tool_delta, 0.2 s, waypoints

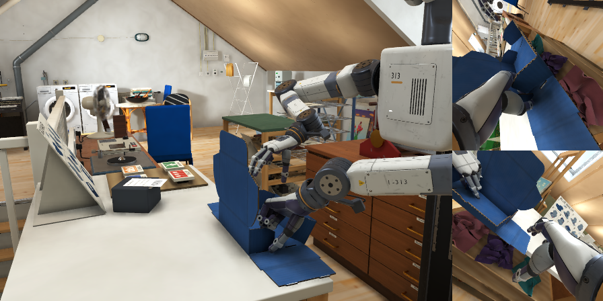R 123 334 1135, -32 94 -15, -82 -35 -45, 96, tips 15 -12 123, 24 106 124, 6 106 125, -10 41 66, -21 39 60. L 92 397 800, -49 86 -17, 34 1 -94, 32, tips 14 -38 124, 21 -105 124, 5 -65 120, -9 -41 63, -21 -39 59. Base. Camera 1264, -1 22 98, 100 3 0

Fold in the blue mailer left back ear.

R489475530477495512500t500500500i500501500m500500500r500500500l500500501 L504503510499502500491t503490499i500500500m500500501r500500502l500500500 B500500500
